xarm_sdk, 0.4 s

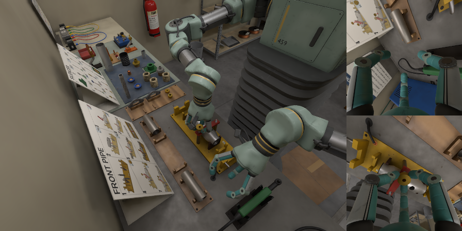R 492 -44 132, 1 0 -100, 2 -100 0, 23, tips 0 -20 146, 18 9 146, -17 9 145. L 566 172 166, 57 -7 -82, -82 -5 -57, 68, tips 0 42 147, 36 -21 147, -36 -21 147. Base. Camera 764 255 687, -30 -57 -76, -84 53 -7
right.set_servo_cartesian([492.1, -43.7, 132.2, -179.8, -0.3, 1.4])
right.set_gripper_position(140)
right.move_thumb(0.0, -19.9, 145.7)
right.move_index(17.5, 9.3, 145.6)
right.move_middle(-17.1, 9.2, 145.4)
left.set_servo_cartesian([566.1, 172.3, 165.8, -145.1, -5.1, -90.0])
left.set_gripper_position(404)
left.move_thumb(0.0, 41.7, 146.6)
left.move_index(36.2, -21.0, 146.8)
left.move_middle(-36.2, -21.0, 146.8)
base.move(0.0, 0.0, 0.0)

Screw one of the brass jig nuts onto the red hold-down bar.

right.set_servo_cartesian([491.9, -43.9, 118.9, -179.8, -0.3, 1.4])
right.set_gripper_position(51)
right.move_thumb(0.0, -4.9, 138.7)
right.move_index(-1.0, -3.0, 134.6)
right.move_middle(1.1, -0.7, 135.4)
left.set_servo_cartesian([566.2, 172.4, 165.7, -145.1, -5.1, -90.0])
left.set_gripper_position(407)
left.move_thumb(0.0, 41.6, 147.2)
left.move_index(36.6, -21.2, 146.9)
left.move_middle(-36.6, -21.1, 146.9)
